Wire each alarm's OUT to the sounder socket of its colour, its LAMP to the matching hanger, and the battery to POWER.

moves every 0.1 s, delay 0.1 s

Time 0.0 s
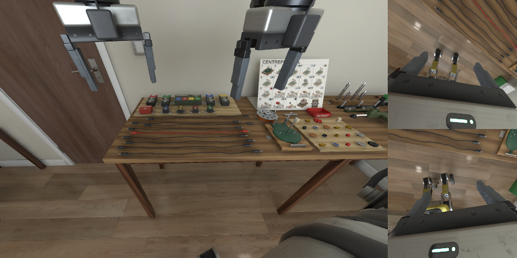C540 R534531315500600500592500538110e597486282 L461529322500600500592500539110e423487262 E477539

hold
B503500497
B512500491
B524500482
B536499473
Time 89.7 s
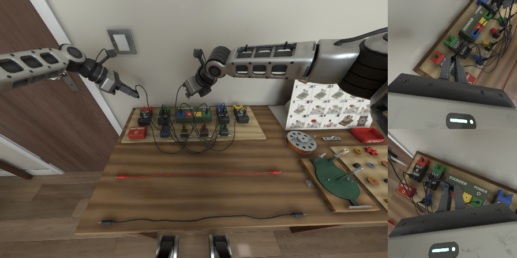C547 R495577370460577550578500562010e575522302 L438579373558576529545500410010e393529287 E500547

hold
L500500500
hold
R501503500 L501503500
R501510500 L500510500
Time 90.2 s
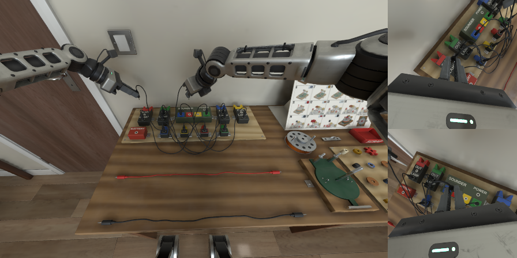C547 R495578371460577550578500562010e575523303 L438580374558577529545500410010e394528288 E500547

R500519500 L500519500500500499500
R500528500e496510502 L500527500
R500532500 L500532500
R500531500 L500531500
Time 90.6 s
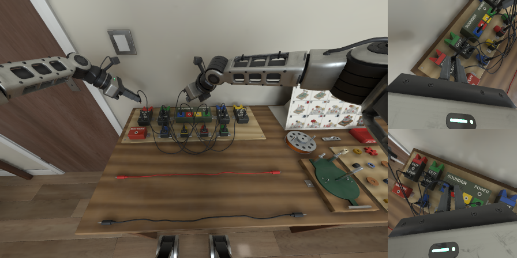C547 R495585371460577550578500562010e574526303 L438587374558576529545500410010e394532288 E500547

R500527500 L500527501
R500520499 L500520500
R500513499 L500514500e503503502
R500509500 L500509500
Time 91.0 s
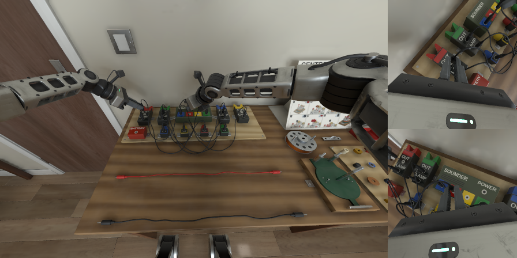C547 R495596371460577550578500562010e573531304 L438598374558576529545500410010e396538289 E500547

R500507500 L500506500
R500507500 L500507500500500501500
R500507500 L500507500
R500509499498500499500 L499509500499500501500
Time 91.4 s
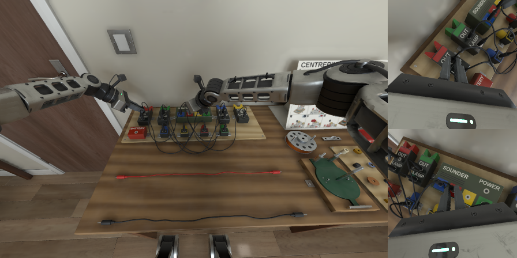C547 R495599371460577550578500562010e573533304 L438601374558576529545500410010e396539290 E500547

R500511499 L499511500499500502500
R501514499497500498500 L499514500499500503500
R501516498496500497500 L499517499498500504500
R501518498 L498519499497500504500
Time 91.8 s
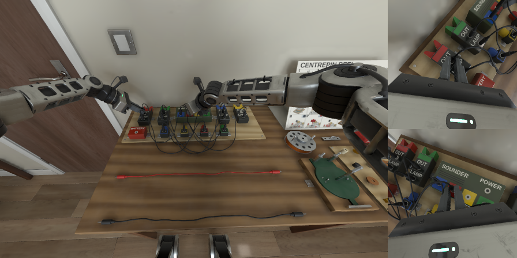C547 R495601372460577550578500562010e571535305 L438603375557577529544501410010e397540291 E500547

R501517498496500497500 L498520499497500504500
R501518498 L499518499
R501519498495500497500 L499519499
hold
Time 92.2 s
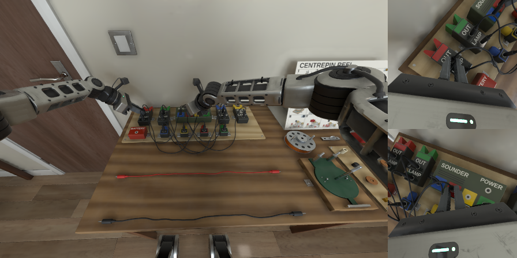C547 R495602372461578550578499562010e570536306 L437604375556578529545501411010e398541292 E500547

R501517498496500498500 L499517500
R501513498498500499500 L499513500498500501500
R501509499499500500500 L500508500499500500500
R500504499499500500500e501498500 L500504500500500499500
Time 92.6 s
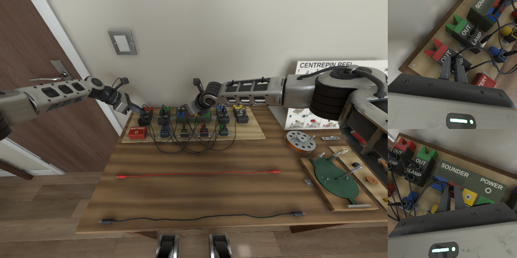C547 R495602372461577550578499562010e571536305 L438604375557577529545501411010e398541292 E500547

R500502499499500500500e500495500 L500502500
L500501500
hold
hold
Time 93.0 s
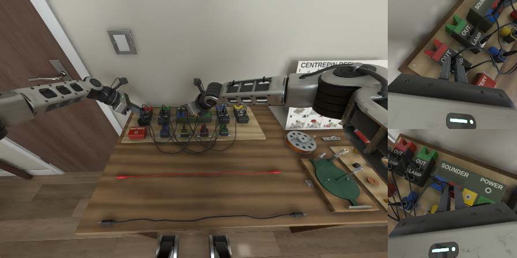C547 R495602371460577550578500562010e572535304 L438605374558577529545500411010e397541290 E500547

R500501499499500500510 L500501500500500500510
R500501499499500500508 L500501500500500500508
R500500500500500500500
hold
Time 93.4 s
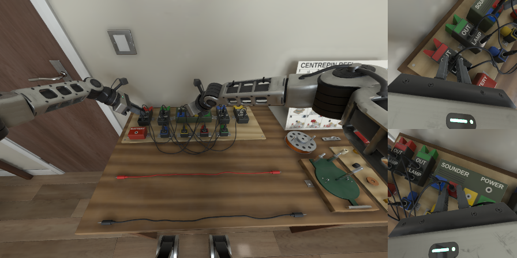C547 R495603371460577550578500562018e572535304 L438605374557577529545500411019e397541290 E500547

hold
R503493497 L497493498
R507483493 L492483496
R511471488498498496500 L489472491499501504500
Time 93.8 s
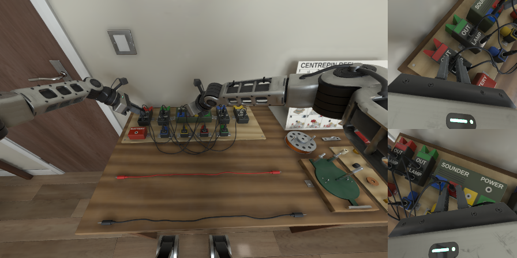C547 R495602370460577550578500562018e573534304 L437604374557577529545500411018e396541289 E500547

R515464484496495490500 L490465488497503510500
R519462482493492483500e507481497 L492464484496505517500e494462495
R523464479490489478500e498465496 L493467480495506522500
R528468474488487476500e495459495 L495472474494506525500
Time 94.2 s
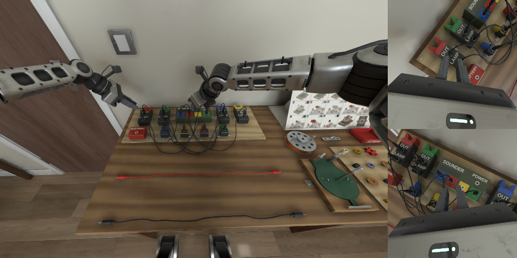C547 R502588364469584544574493567018e578525302 L433590369547585524541503409018e392529286 E500547

R533469470488488475500e497464493 L498475469493506526500
R539477464487488475500e503472491 L501481463493506526500
R544481461488488475500 L504486457494506526500
R548488456488488475500 L505494451494506526500
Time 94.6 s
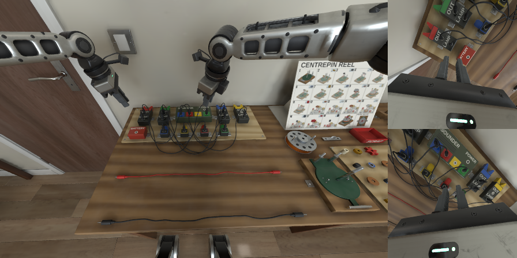C547 R515575352494597524556483581018e578510299 L432579356515598514530509405018e393514284 E500547

R550494452488488475500 L507500446493506525500
R551502450489489477500 L509507443494506524500e507490502
R549508449490490478500 L509511442494506522500
R547514448490490480500e515493489 L509516442494505520500
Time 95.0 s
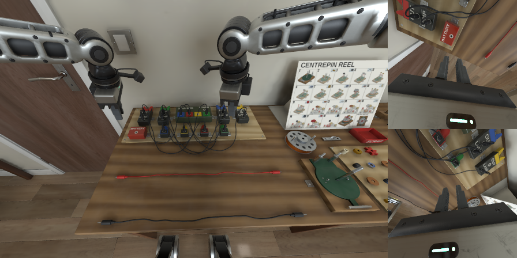C547 R535572332525596510535481592018e584503294 L434579334479597507519511402018e395506283 E500547

R544517448491491481500 L509519442494505519500
R541522448491492481500 L509522442495505519500
R538525449492492482500 L509523443495504518500e536503526
R534529448492492483500 L508525444495503517500e543508529
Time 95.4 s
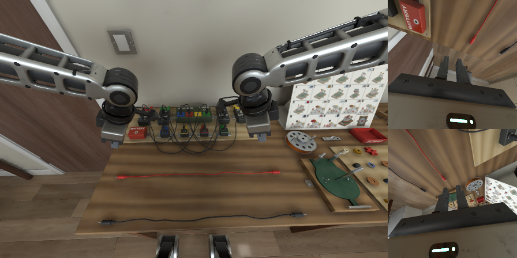C547 R554579310550587504517486597018e590502290 L438586309451587503508508401018e403505289 E500547

R530530448492492484500 L506525444495503516500
R526533449492493484500 L505526444496504516500
R522534450493493485500 L505526446496504515500
R516534453494495489500 L504525451497502511500
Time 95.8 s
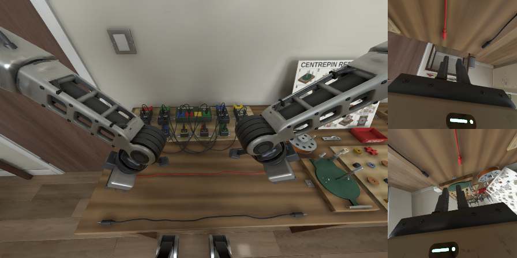C547 R567592288569572502503494600018e586510295 L440596285431573502501503400018e424512301 E500547

R510531459496497494500e474538517 L503522457498501506500
R505525469e481532510 L502517467499500503500
R502518478 L501512478
R500510488 L501507488
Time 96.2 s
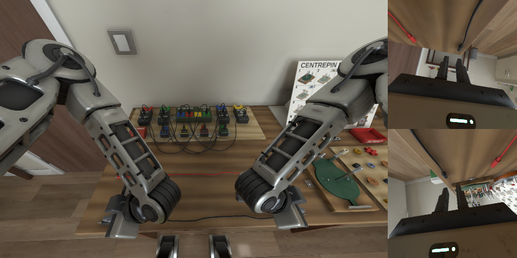C547 R572605271577564502497500600018e576526303 L441606267423564502497500400018e442528307 E500547

R500503496500500500500
hold
hold
R504506501 L495506501500497499500
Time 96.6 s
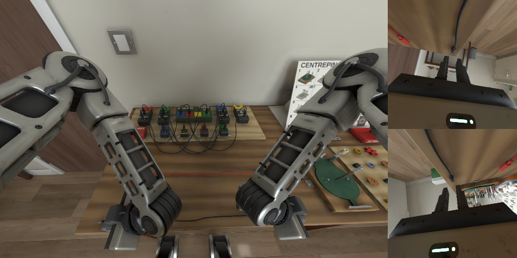C547 R572608267577564502497500600018e574530303 L442608264423564502498500400018e444531307 E500547

R508513502500501500500 L491512502500494499500
R510515501 L489515501
R510514500e512512496 L490515500
R508512500e516513495 L492512499
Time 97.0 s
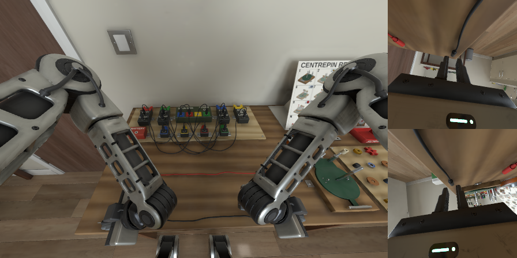C547 R575612268577564501498500600018e576532303 L439612264424565498503500400018e440533307 E500547

R506509500e513511495 L495508500e492510499
R503505500 L497505500
hold
hold
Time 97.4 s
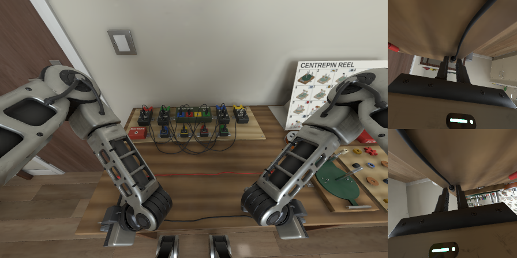C547 R577616268577564501498500600018e581536301 L436616264424565498503500400018e437537306 E500547

hold
R500500500500500500482 L500500500500499500482
hold
L500500500500500500500
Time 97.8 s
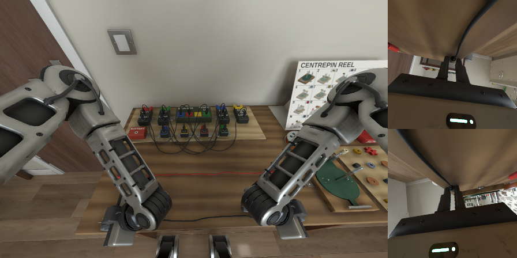C547 R577616268577564501498500600010e581536301 L436616264424565497504500400011e437537306 E500547

hold
R499495504 L501495504
R498488510 L502487510
R496479518501501504500 L505477519502498497500
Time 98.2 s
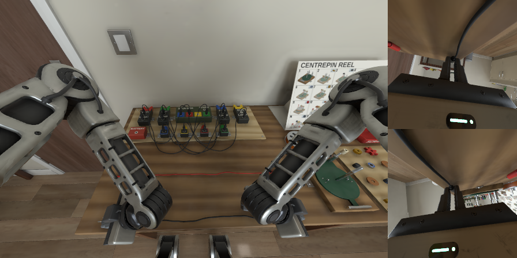C547 R577615268577564501498500600010e581536301 L436615265424565497504500400010e437536306 E500547

R494469527502502510500 L509467527505495491500
R492463534503504516500e549451468 L514461534508493485500
R491462537504504519500e557462456 L520460538510491482500
R491465539504504521500e556480450 L527463541511490481500
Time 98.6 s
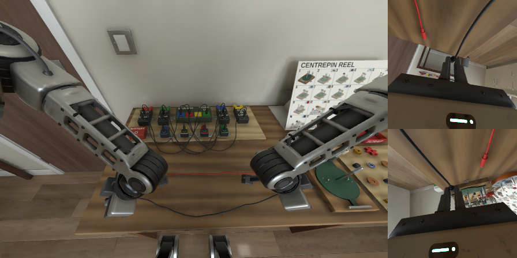C547 R574601281564577500503497600010e593519294 L441600278435576498512507401010e425519303 E500547

R491468542504505522500e547494452 L533467543511490480500
R492473543505505523500 L538472545511490479500
R491477544505505524500 L542476545512489478500
R491481544505505524500 L544480545513489478500
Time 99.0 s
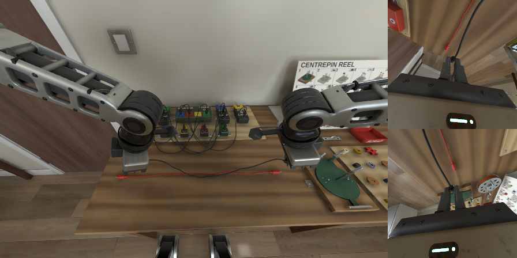C547 R570588299536593503512492599010e613514274 L456586296461592503531516406010e412506295 E500547

R491485545505505524500 L546484546513489478500e501498500
R492489546505505524500 L548488547512489477500e505502503
R492492547505506525500 L548492548512489477500e507506506
R492494549505506525500 L547495550513489477500e508510508
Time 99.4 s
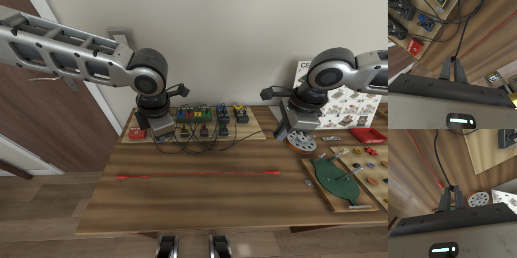C547 R567582318501600508522492597010e619516266 L476579316491598516552518416010e412505294 E500547

R492495552505505524500 L545496552513488477500e509513509
R492497554505505524500 L541498554513488477500e508515509
R492498557505505525500 L537499556513489477500
R492499560505506525500 L532500557513489477500
